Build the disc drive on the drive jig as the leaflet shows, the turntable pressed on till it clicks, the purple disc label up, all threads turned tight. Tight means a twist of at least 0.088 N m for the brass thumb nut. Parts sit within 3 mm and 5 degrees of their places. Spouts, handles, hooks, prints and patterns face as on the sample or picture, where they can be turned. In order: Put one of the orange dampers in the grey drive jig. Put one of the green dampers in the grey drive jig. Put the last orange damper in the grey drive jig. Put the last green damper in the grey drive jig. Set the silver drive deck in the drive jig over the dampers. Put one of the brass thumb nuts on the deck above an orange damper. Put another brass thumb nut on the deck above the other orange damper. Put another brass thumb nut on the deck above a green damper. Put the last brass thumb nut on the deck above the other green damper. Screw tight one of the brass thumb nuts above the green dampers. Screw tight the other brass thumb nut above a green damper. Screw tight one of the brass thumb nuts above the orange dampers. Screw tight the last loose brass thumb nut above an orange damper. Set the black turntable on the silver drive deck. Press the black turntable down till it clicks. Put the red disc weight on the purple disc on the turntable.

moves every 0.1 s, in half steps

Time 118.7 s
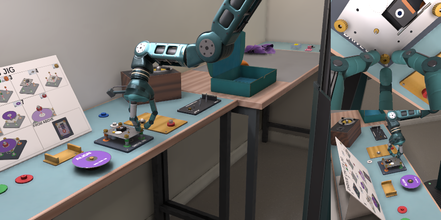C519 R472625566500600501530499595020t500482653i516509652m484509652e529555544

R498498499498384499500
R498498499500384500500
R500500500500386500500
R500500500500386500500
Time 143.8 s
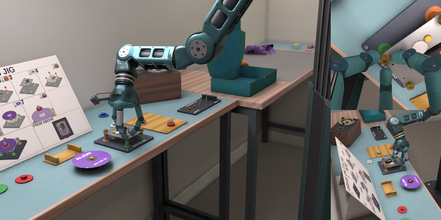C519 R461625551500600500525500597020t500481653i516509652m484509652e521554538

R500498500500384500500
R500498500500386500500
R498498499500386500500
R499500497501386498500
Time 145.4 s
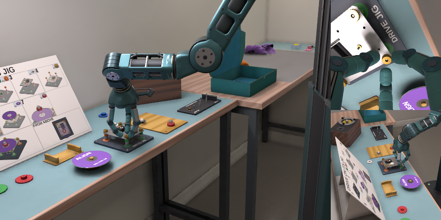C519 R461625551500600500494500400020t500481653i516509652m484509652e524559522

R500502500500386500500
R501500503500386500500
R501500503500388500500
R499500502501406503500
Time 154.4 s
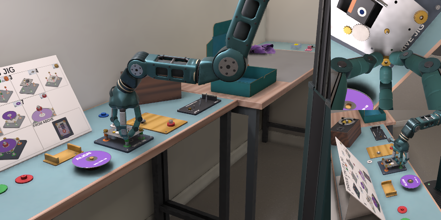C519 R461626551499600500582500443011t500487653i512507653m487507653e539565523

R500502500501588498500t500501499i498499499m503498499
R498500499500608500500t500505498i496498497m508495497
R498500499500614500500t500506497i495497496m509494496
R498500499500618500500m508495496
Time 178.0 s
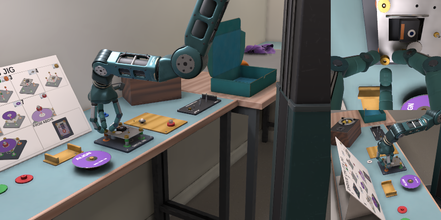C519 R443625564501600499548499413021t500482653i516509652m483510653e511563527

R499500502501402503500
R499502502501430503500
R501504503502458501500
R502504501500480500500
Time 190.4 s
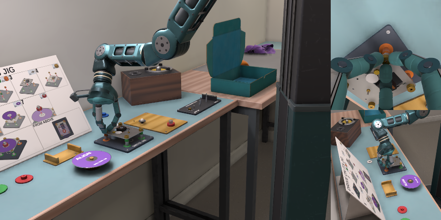C519 R443626564501600500533500595008t500487652i512507652m491505651e499553545

R501502503501618503500i493498497
R501502503501618503500i493498497
R501502503502620501500i493498497
R501502503502618501500i493498497
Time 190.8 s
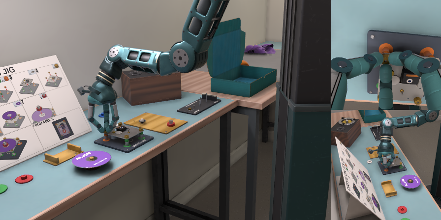C519 R442626564501600498592500540008t500487652i512507652m491505651e511561537

R502502501504614502500i493498497
R502502501504606500500i493498497
R501502503504582502500i493498497
R501502503504542502500i493498497
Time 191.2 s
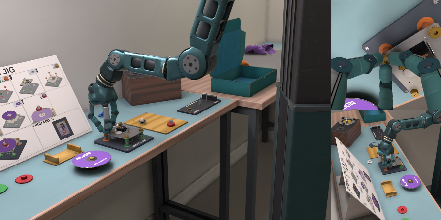C519 R442626564500600498597500476008t500487652i512507652m491505651e517565530

Ri493498497m505497497
R501502503504502500500i493498497m506496497
Ri493498497m506496497
Ri493498497m505496497
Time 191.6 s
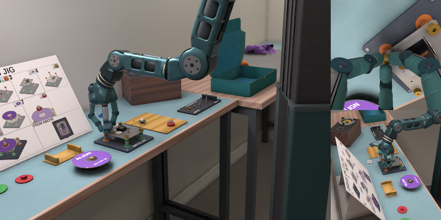C519 R442626564499600499596500473008t500487652i512507652m491505651e518565529

Ri493498497
Ri493498497m506496497
Ri493498497m506496497
Ri493498497m505496497
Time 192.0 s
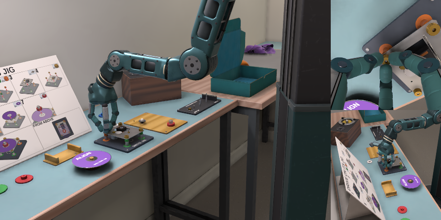C519 R442626564499600499596500473008t500487652i512507652m491505651e518565529

Ri493498497m505496497
R503500503t500502499i497499499m503498499
R503498503t500501500i499500500m501500500
R503496503501490498500t500499500i501501500m499500500
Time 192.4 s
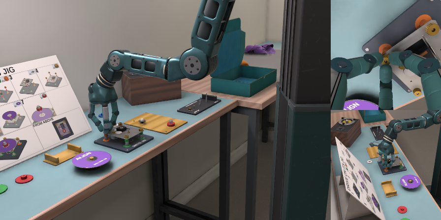C519 R442626564500600500597500474010t500486653i512507653m490506652e518565529

R501496503501476498500t500498500i502501500m499501500
R501496503500448500500t500498499m498501499
R502498501500416500500t500497500i503502500m498501500
R502498501500394500500t500497500m497502500
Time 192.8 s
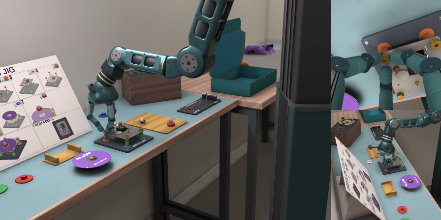C519 R443625564501600500600499508014t500484652i514508653m488507651e516564532

R497500501502386501500
R497500503499384502500m497502501
R497500501500386500500t500499500
R499498502500386500500m498501501
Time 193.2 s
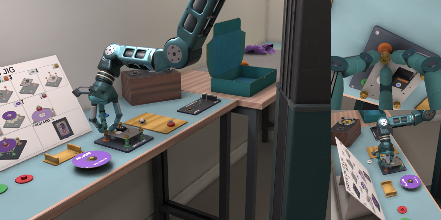C519 R443626565500600501556499583019t500482652i516509653m485509652e507559540

R500498500500384500500i501500500
R500498500498384499500
R498500499498386499500
R498500499500386500500
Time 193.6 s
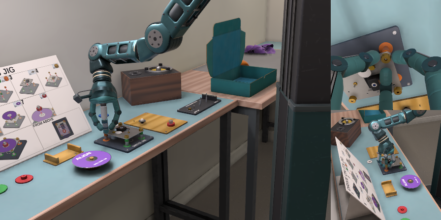C519 R443625565500600500479500598020t500481652i516509653m484509652e494549547

R498500499500384500500
R498498499500384500500
R499498497500386500500
R502500496501386498500
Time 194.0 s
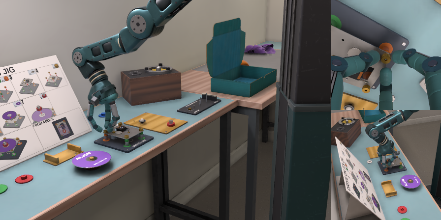C519 R443625565499600500415499552020t500481652i516509653m484509652e481538548

R501500498501386498500
R500498500500384500500
R501500498500384500500
R503502499503386499500
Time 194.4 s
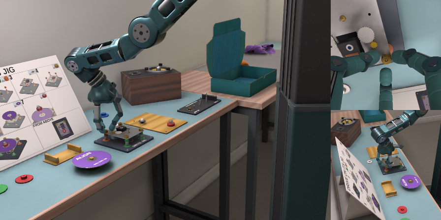C519 R442625565499600499401499484020t500481652i516509653m484509652e483543540

R501500498503386499500
R503500499500386500500
R501500498500386500500
R502502501500386500500
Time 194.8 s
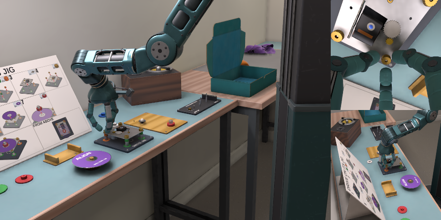C519 R442625565500600499443499418020t500481652i516509653m484509652e494554531

R503500499502384501500
R503500499502384501500
R503500499500386500500
R502500501500388500500
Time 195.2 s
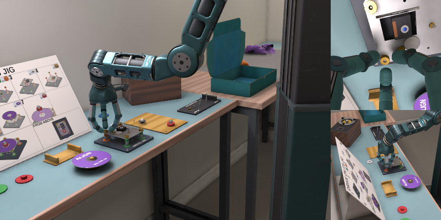C519 R443625564501600499530499405020t500481652i516509653m484509652e509562527

R499500502500388500500
R499502502501402503500
R499504502501428503500
R501506503502458501500
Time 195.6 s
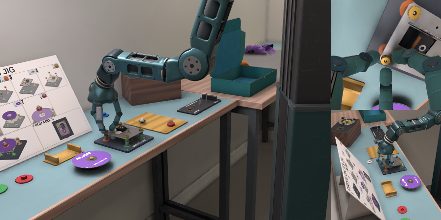C519 R442626565500600500579500439020t500481652i516509653m484509652e517565527

R502504501500482500500
hold
R500500500500500500500
hold
R500500500t500505500i496497500m504498500
R501502498500504500500
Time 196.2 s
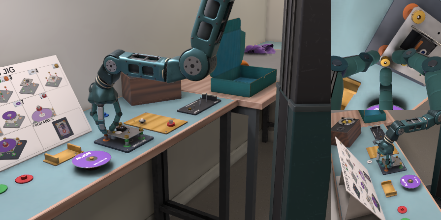C519 R443626565500600500582500442019t500482652i516509653m485509653e517565527

R501502498500512500500t500505500i495497500m504497500
R500502500500522500500t500505500i495497500m501500500
R500502500498542499500t500500499i495497500
R500502500498572499500t500505498i494497497m506496497
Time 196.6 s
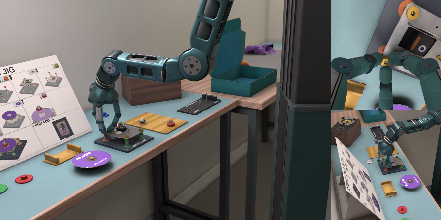C519 R443626565500600500575500434011t500487653i511506653m487508653e516565527

R501504498498596499500t500517490i480489485m523487485
R498504499501612498500t500528482i469482472m534480471
R500502500501618498500t500531478i465480466m537478465
R500506500501618498500t500524483i468482470m533481470
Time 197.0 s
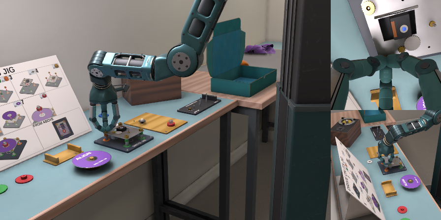C519 R443626564499600499507499400000t500493649i507504650m491505650e506561528

R499506502501618498500i467481469m533481469
R499506502501618498500t500525482i467481468m534480468
R499506502498620499500
R501506503498620499500
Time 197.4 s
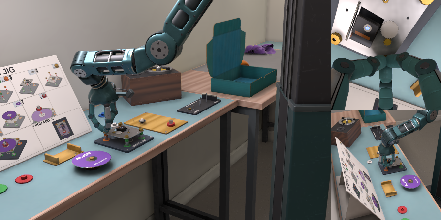C519 R442626564499600500431499428000t500493649i507504650m491505650e492553532

R501506503498618499500
R501506503499620497500
R501506503498620499500
R503506503498620499500
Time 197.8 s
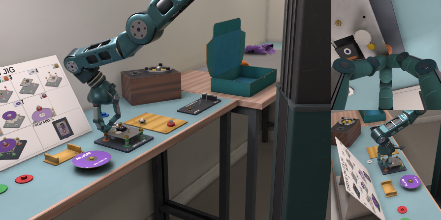C519 R442626564499600501400499501000t500493649i507504650m491505650e480539542

R503506503498620499500
R503506503498620499500
R503506503497622501500
R505506504499620502500
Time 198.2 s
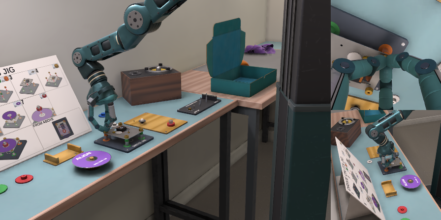C519 R442626564501600501426500567000t500493649i507504650m492505651e481538549

R506506502499606502500
R506506501498566499500
R504506500498528499500
hold
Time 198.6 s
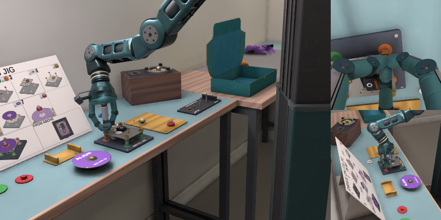C519 R442626565500600500476500597000t500493650i507504650m492505651e490546548

hold
R504502500t500524482i468481469m533481469
R504500500500500500500t500515490i478487482m523487482
R504498500500486500500t500499499i497498496m504498496
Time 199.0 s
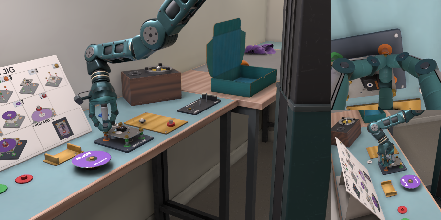C519 R442626565500600501476500597000t500493650i507504650m492505651e491547548

R504498500500468500500t500489503i509505502m492504502
R504498502498436499500t500487503i510506502m491505502
R502498501497406501500t500487504i510506503
R498498499499390502500t500496501
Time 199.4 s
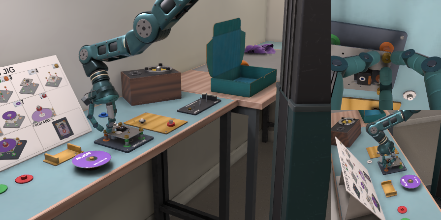C519 R443625565500600500446500584017t500482652i514508652m486508652e484540549

R497500497500386500500i501501500
R497500497501386498500t500502500
R498498499501388498500i499499500
R503498499500388500500
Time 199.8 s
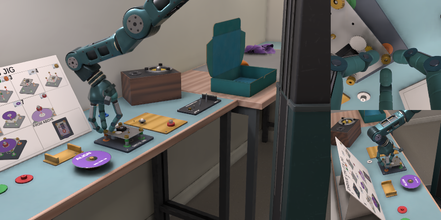C519 R442626565500600500402500521023t500481653i517510652m483510652e479539543

R503498499500388500500
R503500499502386501500
R500502500502386501500
R501502498500388500500
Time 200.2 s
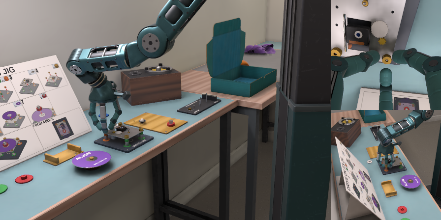C519 R442625565499600500423499437022t500481653i517510652m483510652e490551534

R501500498501388498500
R503500499502386501500
R503500499502386501500
R503500499500388500500
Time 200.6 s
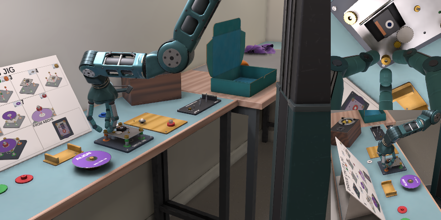C519 R442625564500600500492500400022t500481653i517510652m483510653e504560528

R502498501500396500500
R501494503502432501500
R499486502502472501500
R498482499500494500500
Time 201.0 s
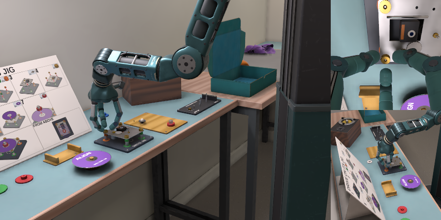C519 R443624565500600501540500409022t500481653i517510652m483510653e512563527

R499480497
hold
hold
R502500501
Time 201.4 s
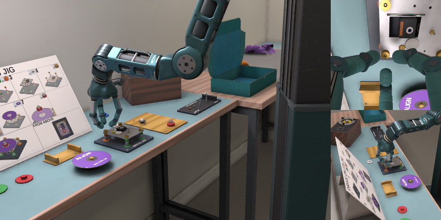C519 R443621564500600500541500409022t500481653i517510652m483510653e512563527

hold
hold
R504500506500496500500
R511500516500488500500
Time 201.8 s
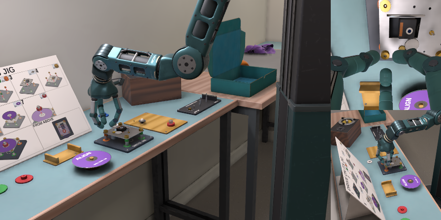C519 R443621565500600500542500409022t500481653i517510652m483510653e512564527

R522502529500480500500
R531504540500472500500
R536504546498466499500
R536502548500464500500
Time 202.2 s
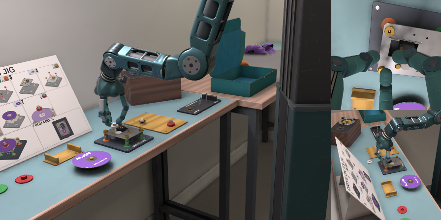C519 R448622572501600500558499418022t500481653i517510652m483510653e517565528

R532506542500470500500
R525510533500476500500
R514518519
R506522507
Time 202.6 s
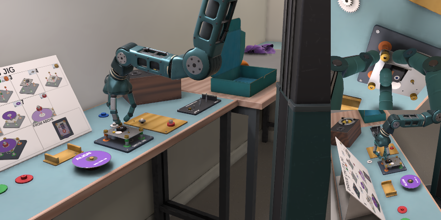C519 R453624579501600499571499429022t500481653i517510652m483510653e520565530

R503516499
R501506498500500500500
hold
R500500500
Rt500503500i498499500m502499500
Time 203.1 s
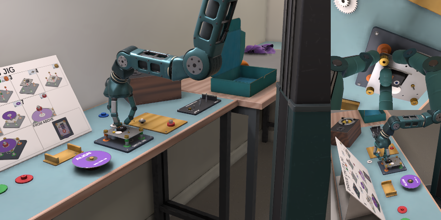C519 R454626579501600499571499429022t500481653i517510652m483510653e520565530

R498500504500502500500t500505500i496497500m504497500
R496500505500506500500t500506500
R497500503500516500500t500506500i495497500m500500499
R497500501500532500500t500501500i495497500
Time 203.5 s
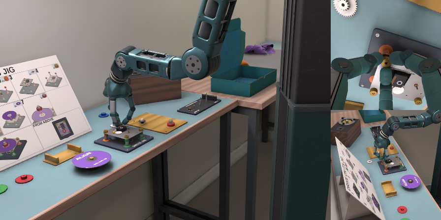C519 R453626580500600499565499424014t500487653i512507653m484509653e520565530

R500500500501562498500i495497500m500500499
R501500498501592498500t500504498i497498498m504498499
R498500499501610498500t500508497i493496495m508495497
R496500498503618499500
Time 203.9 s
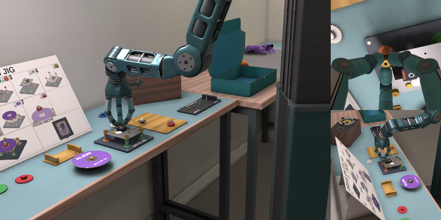C519 R454626580501600499506499400010t500489653i511506652m486508652e514563531

R496500500503620499500
R496500500503618499500
R496498500500618500500i494497497
R496498500500618500500
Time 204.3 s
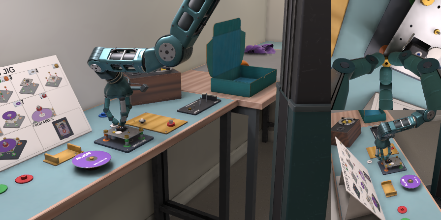C519 R454626579500600500431500428009t500489653i511506652m487507652e500557537

R495500502500618500500
R497500503501618498500
R497500503500618500500
R496500505498620499500
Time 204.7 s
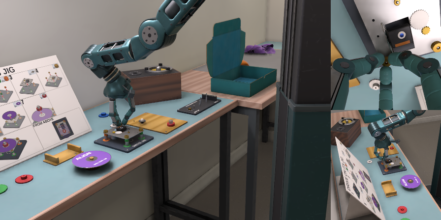C519 R453626579500600500400500501009t500489653i511506652m487507652e489546546

R496500505498620499500
R498500506500620500500i495497498m505499498
R498500506500620500500t500507497m505499498
R500500504500620500500m505499498
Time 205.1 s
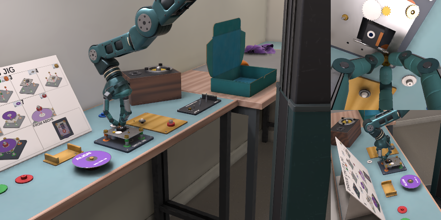C519 R453626579502600500434501575009t500488653i511506652m488507651e487539556

R500500504499620502500i494495496m505499498
R500500504501620503500i494496497m504500498
R498502504501618503500t501507496i495496497m504500498
R500504504502618501500t501506496i493495496m502501499
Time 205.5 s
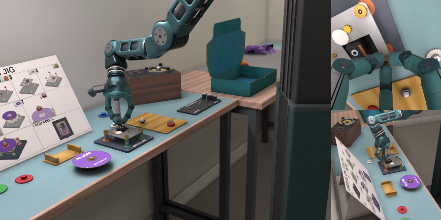C519 R453626579501600500510500600008t500489653i511506652m489506650e499549554

R500504504502620501500t501506497i494495497m502501500
R502502505501620503500t501507497i494495497m502501500
R503502503501620503500t501507497i495495497m503501500
R503502503502620501500t501507497i495495497m503501499
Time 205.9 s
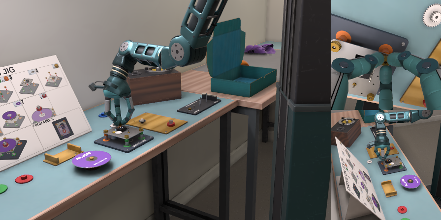C519 R453626579502600499580499560008t500488653i510506652m489507651e511559545

R504502502502620501500t501507497i496495497m503501499
R504502502502620501500t501507497i496495497m503501499
R502502501502614501500i496495497m503501499
R503502499502610501500i496495497m503501499
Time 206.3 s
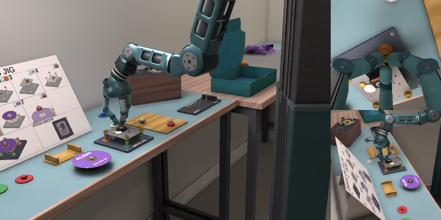C519 R453626580502600499598498483007t500489653i510506652m488507651e519564535

R503502499504578502500i496495497m503500499
R500502500504538502500i496495497m504500499
Ri496495498m504501499
Rt501506497i496495498m504500499
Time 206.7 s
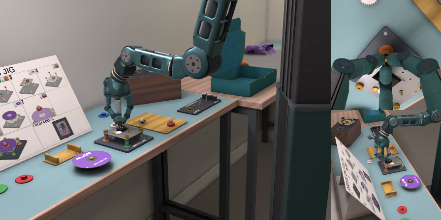C519 R453625580501600500591499458007t500489652i510506652m488507651e520565532

Ri496496498m504500499
R503502499t500502499i498498499m502500500
R503500499t500499500i500500499m499500500
R503500499500488500500t500499500i501500500
R500498500500472500500t500499500i501501500m498501500
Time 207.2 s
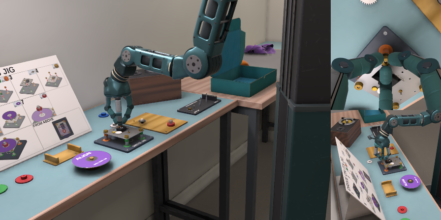C519 R453625580501600500592499460010t500487653i511506652m488507651e521565532

R500498500498442499500t500499500i502501500m497501500
R500498500498412499500t500497499i503502499m496502500
R500498500499392502500t500497499m498501500
R499498502499386502500t500497499m499500500
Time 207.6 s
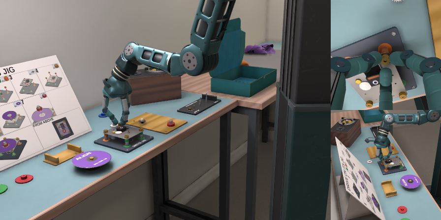C519 R453625579501600500599499513016t500484652i513508651m485509651e518563537

R498500504499384502500t500497500i502501501
R498500504497384501500i502501501m500500501
R499500502497384501500i502501501
R500498500500384500500
